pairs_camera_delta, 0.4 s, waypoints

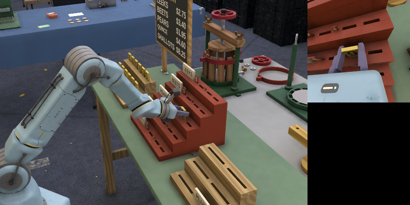R 123 42 1481, 88 14 46, 36 45 -82, 33. Base. Camera 893, -3 -88 -48

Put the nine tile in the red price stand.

position x=+0 y=+1 z=+0 rotation rx=+0.2 ry=+0.0 rz=-0.1 grip=+10 | base forward=+0 left=+0 turn_left=+0.0
